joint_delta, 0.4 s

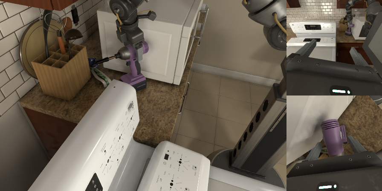R joints 9 130 -54 95 -66 33 113, 118 -737 196, -31 0 -95, 58 79 -19, 86. L joints 63 44 -26 139 -53 13 -89, 380 68 362, 3 -98 -18, -97 1 -23, 110. Torso joints 777. Camera 771 -491 621, -69 -21 -69, -32 95 3

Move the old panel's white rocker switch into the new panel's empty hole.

R491509511492492514492500 L502499499500499499501500
